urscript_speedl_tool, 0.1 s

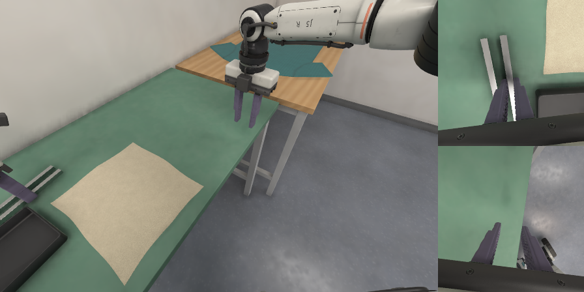R 81 368 445, 0 100 0, 82 0 -57, 40. L -500 437 225, 0 100 0, 92 0 -39, 11. Base. Camera 453, 0 74 67, 100 0 0

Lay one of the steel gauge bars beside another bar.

speedl(in_tool([0.000, 0.000, 0.000, 0.00, 0.00, 0.00]), a=5) # right
rq_move(175) # right
speedl(in_tool([0.005, -0.002, 0.001, 0.00, 0.00, 0.00]), a=5) # left
rq_move(210) # left
set_base([0.000, 0.000, 0.00])
